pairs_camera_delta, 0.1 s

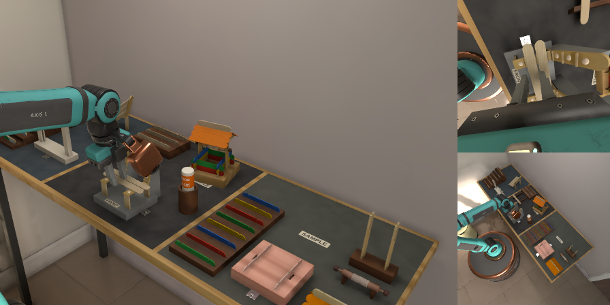R -291 65 1223, 7 80 60, 61 -51 61, 23. Camera 735, 4 -88 -48

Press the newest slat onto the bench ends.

position x=+4 y=+6 z=-13 rotation rx=+0.0 ry=+0.1 rz=+0.0
